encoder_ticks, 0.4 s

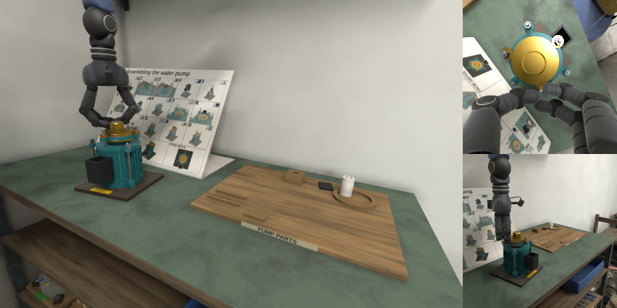R joints 89 21 -111 100 -69 -5 38, 710 -19 161, 0 0 -100, -65 76 0, 0, tips 0 -12 158, 15 14 161, -15 2 156. Torso joints 915. Base. Camera 142 -498 303, 93 20 -30, 22 -97 4
3062,2283,781,3184,1263,1994,2478,0,0,-12,158,15,14,161,-15,2,156,915,0,0,2048

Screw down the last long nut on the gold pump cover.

3037,2293,815,3179,1233,1975,2793,0,0,4,148,15,-4,151,-15,-3,153,918,0,0,2048
